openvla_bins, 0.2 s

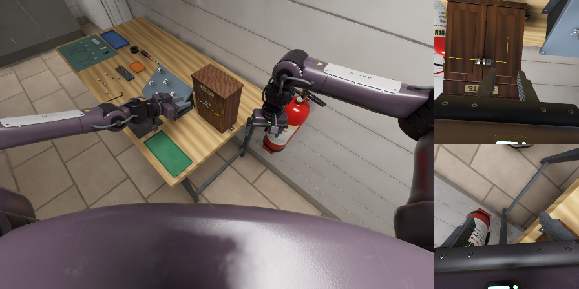R 182 -45 633, 0 50 87, -100 -5 3, 110. L -139 -184 666, 65 -35 68, -70 -62 35, 36. Base. Camera 664, 0 -50 -87

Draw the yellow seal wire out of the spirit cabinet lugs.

128 128 128 128 128 128 255 138 126 144 128 128 128 84 128 128 128
